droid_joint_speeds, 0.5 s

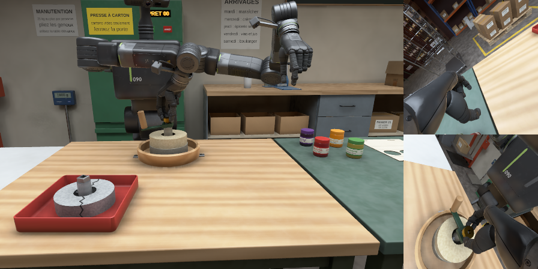R joints 96 -12 -93 67 121 -113 -130, 343 88 142, -1 0 -100, -83 -56 0, 24, tips 15 27 124, 24 67 125, 6 66 125, -10 40 64, -21 39 58. L joints 59 71 -22 100 72 -91 17, 470 451 272, 0 0 -100, -100 0 0, 33, tips 15 -13 124, 15 -80 125, 6 -43 74, -10 -41 66, -21 -39 60. Torso joints 278. Camera 1224 105 326, -96 11 -27, 11 99 0

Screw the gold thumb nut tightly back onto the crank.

[-0.03, 0.35, 0.05, 0.24, 0.25, 0.59, 1.03, 0.91, 0.000, 0.006, -0.003, -0.002, -0.004, -0.002, 0.000, -0.006, -0.003, 0.000, 0.002, -0.009, -0.001, 0.001, -0.007, 0.02, 0.00, 0.00, 0.00, 0.00, -0.01, 0.00, 0.65, 0.000, 0.000, 0.000, 0.000, 0.000, 0.000, 0.000, 0.000, 0.000, 0.000, 0.000, 0.000, 0.000, 0.000, 0.000, -0.003]
